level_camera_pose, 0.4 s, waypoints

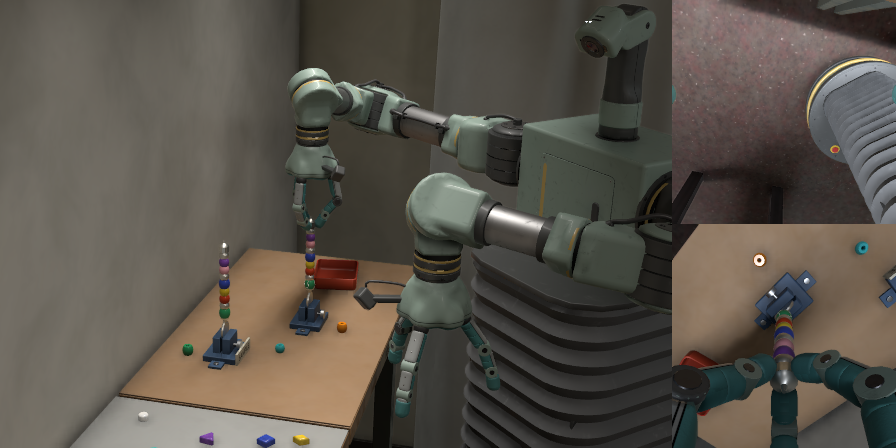R -31 636 1798, 0 100 0, -100 0 -5, 12, tips 0 -14 146, 12 7 146, -12 7 145. L 139 642 1202, 0 100 0, -51 0 86, 142, tips 0 82 147, 71 -41 147, -71 -41 147. Base. Camera 844, 1 34 94, 100 -2 0
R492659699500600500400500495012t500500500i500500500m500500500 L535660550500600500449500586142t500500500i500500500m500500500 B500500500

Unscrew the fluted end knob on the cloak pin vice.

R492659699500600500421500562020t500496500i503502500m497502500
